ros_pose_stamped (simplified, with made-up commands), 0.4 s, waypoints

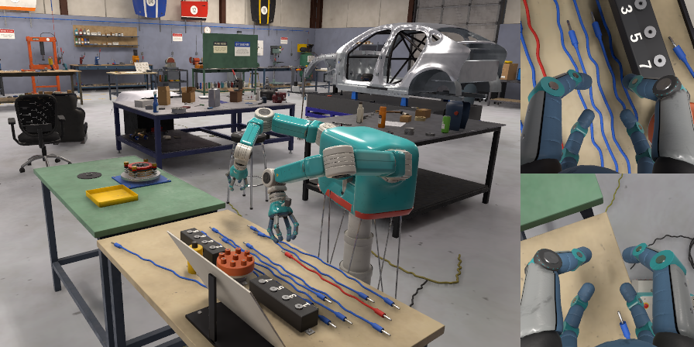R 456 -359 173, 0 -52 -85, -70 61 -37, 47, tips 0 -31 123, 30 0 123, 0 30 123, -30 0 123. L 453 257 170, -1 53 -85, 70 61 37, 47, tips 0 30 123, 30 0 123, 0 -30 123, -30 0 123. Base. Camera 987 1564 803, -31 -91 -28, -95 31 2
right_pose: {position: {x: 0.4559, y: -0.3594, z: 0.1731}, orientation: {x: 0.367, y: -0.890, z: 0.251, w: 0.102}}
right_gripper: {position: 0.0473}
right_thumb: {thumb_x: 0.0000, thumb_y: -0.0306, thumb_z: 0.1234}
right_index: {index_x: 0.0301, index_y: 0.0000, index_z: 0.1233}
right_middle: {middle_x: 0.0000, middle_y: 0.0300, middle_z: 0.1233}
right_ring: {ring_x: -0.0301, ring_y: 0.0000, ring_z: 0.1233}
left_pose: {position: {x: 0.4526, y: 0.2567, z: 0.1705}, orientation: {x: -0.362, y: -0.891, z: -0.252, w: 0.105}}
left_gripper: {position: 0.0470}
left_thumb: {thumb_x: 0.0000, thumb_y: 0.0303, thumb_z: 0.1231}
left_index: {index_x: 0.0301, index_y: 0.0000, index_z: 0.1233}
left_middle: {middle_x: 0.0000, middle_y: -0.0301, middle_z: 0.1233}
left_ring: {ring_x: -0.0301, ring_y: 0.0000, ring_z: 0.1233}
base: {forward: 0.0000, left: 0.0000, turn_left: 0.000}

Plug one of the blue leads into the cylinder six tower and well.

right_pose: {position: {x: 0.4561, y: -0.3604, z: 0.1728}, orientation: {x: 0.366, y: -0.890, z: 0.251, w: 0.102}}
right_gripper: {position: 0.0476}
right_thumb: {thumb_x: 0.0000, thumb_y: -0.0308, thumb_z: 0.1235}
right_index: {index_x: 0.0308, index_y: 0.0000, index_z: 0.1236}
right_middle: {middle_x: 0.0000, middle_y: 0.0308, middle_z: 0.1236}
right_ring: {ring_x: -0.0308, ring_y: 0.0000, ring_z: 0.1236}
left_pose: {position: {x: 0.4534, y: 0.2556, z: 0.1702}, orientation: {x: -0.366, y: -0.890, z: -0.250, w: 0.104}}
left_gripper: {position: 0.0468}
left_thumb: {thumb_x: 0.0000, thumb_y: 0.0304, thumb_z: 0.1235}
left_index: {index_x: 0.0304, index_y: 0.0000, index_z: 0.1234}
left_middle: {middle_x: 0.0000, middle_y: -0.0304, middle_z: 0.1234}
left_ring: {ring_x: -0.0304, ring_y: 0.0000, ring_z: 0.1234}
base: {forward: 0.0055, left: -0.0083, turn_left: 0.173}
